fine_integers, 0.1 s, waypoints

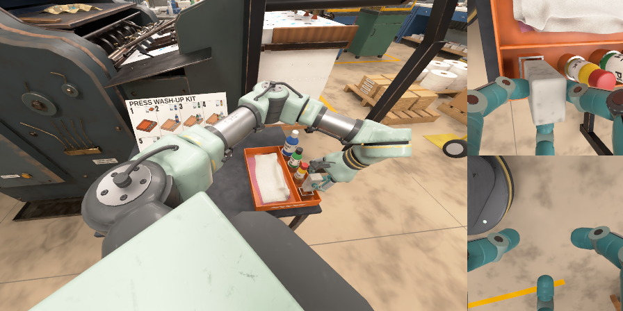R 302 -354 202, 0 -1 -100, 8 -100 1, 55, tips 0 -35 146, 31 18 146, -31 18 146. L 498 97 128, 1 30 -96, 9 95 29, 26, tips 0 22 146, 20 -12 147, -15 -9 146. Base. Head 49 48. Camera 77 57 597, 44 50 -75, 75 -66 0
30201,-35398,20182,31259,1302,49,5520,0,-3541,14626,3124,1765,14638,-3060,1800,14620,49811,9748,12755,-1488,-31010,-4689,2610,0,2212,14576,1998,-1175,14669,-1535,-911,14587,0,0,0,8526,8391

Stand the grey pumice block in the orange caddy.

30213,-35373,20188,31259,1303,54,5564,0,-3581,14629,3178,1829,14638,-3053,1799,14621,49888,9789,12428,-1486,-31006,-4695,1116,100,624,13908,-303,615,13074,-333,-201,13987,-8,3,0,8563,8391
